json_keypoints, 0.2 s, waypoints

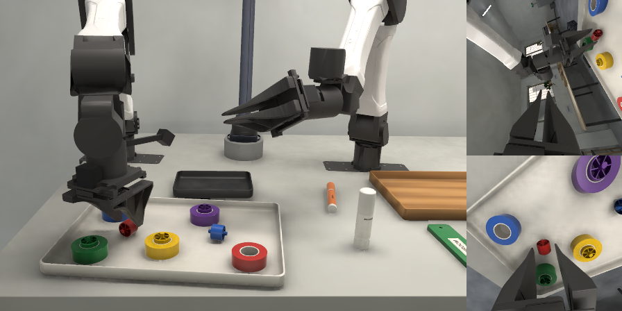R 451 -167 835, 0 0 -100, 34 94 0, 38. L 386 -11 990, 62 -78 5, 43 29 -86, 10. Camera 1082 34 1152, -95 -5 -31, -6 100 2
{"right": {"points": [450.9, -167.3, 955.3, 441.3, -194.8, 835.3, 461.1, -139.9, 835.4]}, "left": {"points": [311.6, 82.3, 984.1, 392.8, -7.0, 976.7, 379.9, -15.8, 1002.6]}}

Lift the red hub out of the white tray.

{"right": {"points": [451.8, -167.5, 944.2, 441.9, -195.1, 824.2, 461.5, -140.1, 824.1]}, "left": {"points": [311.8, 82.6, 984.2, 392.9, -6.8, 976.8, 379.9, -15.6, 1002.6]}}
